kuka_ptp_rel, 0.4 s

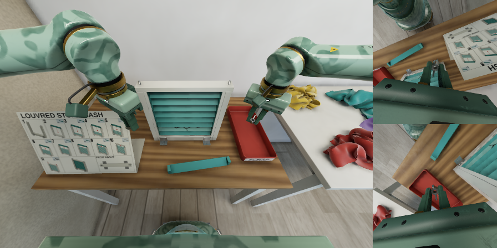R joints 121 50 -114 111 -108 95 -119, 467 -245 985, 0 0 -100, 55 84 0, 17. L joints 114 45 -92 123 -113 111 9, 400 164 1036, 0 0 -100, 55 83 0, 17. Torso joints 291. Base. Head 0 50. Camera 162 0 1321, 64 0 -77, 0 -100 0

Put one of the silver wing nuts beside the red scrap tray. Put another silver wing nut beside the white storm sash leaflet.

R: PTP_REL {A1 -7.77, A2 7.93, A3 -4.48, A4 8.82, A5 -8.93, A6 -8.57, A7 6.76}
R: GRIP(0.0)
L: PTP_REL {A1 -11.85, A2 -0.29, A3 -5.86, A4 0.08, A5 -10.01, A6 -10.11, A7 5.35}
L: GRIP(0.0)
